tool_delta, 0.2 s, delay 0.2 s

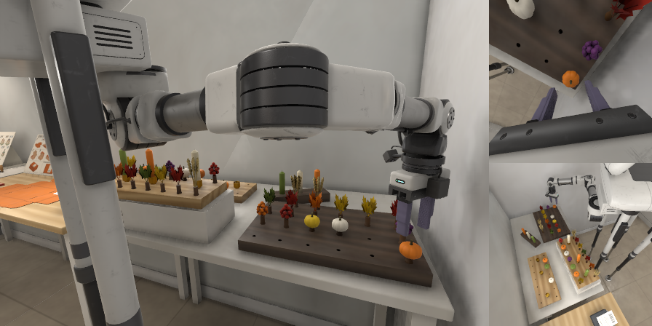R 342 263 469, 0 100 1, 93 0 37, 54. Base. Camera 382, -1 23 97, 100 5 0

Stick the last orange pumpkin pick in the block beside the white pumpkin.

R500500550
